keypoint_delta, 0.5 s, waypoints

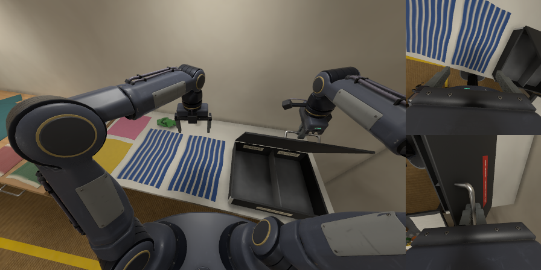R 380 394 347, 18 98 7, 22 -11 97, 10. L -37 416 394, 0 100 0, 100 0 0, 110. Base. Head 0 49. Camera 773, 0 75 66, 100 0 0

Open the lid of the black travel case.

R517465675543488486541491478 B500500500 E499500
